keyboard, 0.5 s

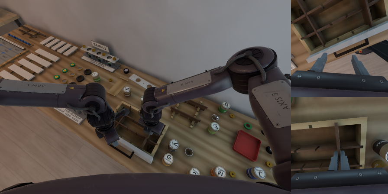R 26 687 260, 0 100 1, 87 0 -50, 5. L -149 616 209, 0 100 0, 50 0 -86, 66. Base. Head 0 55. Camera 747, 0 82 57, 100 0 0

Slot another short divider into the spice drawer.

R> f12 x5
